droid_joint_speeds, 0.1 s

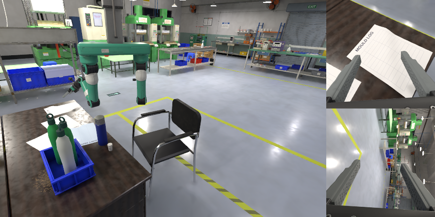R joints 16 -13 141 1 -51 97, 394 -307 941, 94 -25 -22, 17 -19 97, 80. L joints 23 1 137 152 94 25, 294 449 869, 37 67 -64, 88 -48 0, 80. Torso joints 180. Base. Camera -1415 154 1474, 84 -34 -43, -36 -93 4

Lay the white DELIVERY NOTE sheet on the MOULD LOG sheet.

[0.00, 0.00, 0.00, 0.00, 0.00, 0.00, 0.00, 0.12, -0.35, 0.18, -0.35, 0.06, 0.42, 0.00, 0.000, 0.000, 0.000, 0.00]
